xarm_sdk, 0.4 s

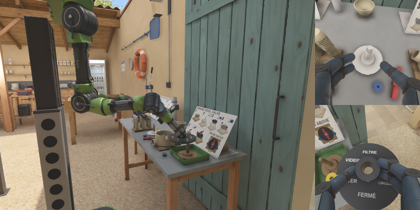R 500 -402 1041, 63 -22 -74, -32 -95 0, 36, tips 0 -27 145, 12 27 146, -12 26 146. L 559 283 956, 71 -1 -70, -1 -100 0, 47, tips 0 33 145, 12 -32 147, -12 -32 146. Base. Camera 49 -1151 1329, 39 91 -17, 92 -40 -1
right.set_servo_cartesian([500.1, -401.7, 1040.7, 179.8, -42.2, -18.8])
right.set_gripper_position(243)
right.move_thumb(0.0, -26.9, 145.3)
right.move_index(11.5, 26.6, 146.2)
right.move_middle(-11.5, 26.0, 145.7)
left.set_servo_cartesian([558.6, 283.2, 955.9, -180.0, -45.3, -0.7])
left.set_gripper_position(319)
left.move_thumb(0.0, 32.6, 145.1)
left.move_index(11.5, -31.7, 146.5)
left.move_middle(-11.5, -31.8, 146.3)
base.move(0.0, 0.0, 0.0)

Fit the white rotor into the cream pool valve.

right.set_servo_cartesian([510.2, -402.0, 1036.1, 179.5, -41.5, -18.6])
right.set_gripper_position(144)
right.move_thumb(0.0, -11.5, 141.1)
right.move_index(11.5, 13.2, 142.5)
right.move_middle(-11.5, 12.6, 141.4)
left.set_servo_cartesian([568.1, 283.0, 950.4, -180.0, -44.6, -0.7])
left.set_gripper_position(320)
left.move_thumb(0.0, 33.1, 145.0)
left.move_index(11.5, -31.8, 146.5)
left.move_middle(-11.5, -31.9, 146.3)
base.move(3.6, -0.1, 0.0)
